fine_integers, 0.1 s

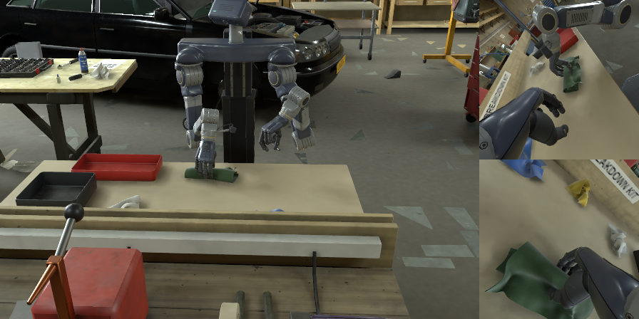R 397 -89 847, -20 3 -98, 97 -14 -20, 36, tips 16 22 124, 21 73 125, 4 73 125, -13 70 122, -28 71 109. L 385 162 962, 9 2 -100, -27 96 0, 22, tips 15 -29 124, 24 -65 125, 6 -66 125, -10 -40 66, -22 -39 60. Base. Camera 2168 138 1744, -90 -5 -43, -5 100 -1
39663,-8885,84745,-22555,-19447,1986,3648,1565,2189,12415,2068,7341,12546,410,7333,12521,-1285,6959,12155,-2790,7067,10948,38527,16216,96219,-4134,30259,168,2171,1493,-2875,12438,2388,-6521,12524,619,-6570,12542,-1005,-4048,6580,-2164,-3879,5951,0,0,0

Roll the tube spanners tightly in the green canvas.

39522,-8857,84690,-22750,-19614,1718,1947,1665,4189,11915,2068,6241,12346,410,6733,12421,-1277,6803,12122,-2779,7062,10947,38547,16218,96205,-4134,30260,165,2193,1493,-2837,12492,2407,-6513,12560,622,-6565,12567,-1012,-4054,6583,-2139,-3878,5962,-4,22,1
